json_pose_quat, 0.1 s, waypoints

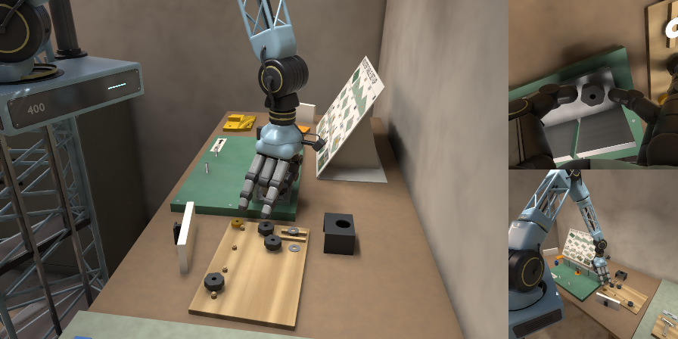R 550 275 45, 0 0 -100, -3 -100 0, 43, tips 0 -34 157, 30 119 162, 0 32 160, -30 116 163. Base. Camera 943 -490 518, -47 77 -44, 86 52 -1
{"arm": {"position": [0.550, 0.275, 0.045], "rotation": [0.001, 1.000, -0.013, 0.001], "gripper": 0.043, "thumb": [0.000, -0.034, 0.157], "index": [0.030, 0.119, 0.162], "middle": [0.000, 0.032, 0.160], "ring": [-0.030, 0.116, 0.163]}, "base": [0.000, 0.000, 0.000]}

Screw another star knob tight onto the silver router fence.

{"arm": {"position": [0.550, 0.275, 0.055], "gripper": 0.041, "thumb": [0.000, -0.033, 0.158], "index": [0.030, 0.124, 0.158], "ring": [-0.030, 0.125, 0.157]}}
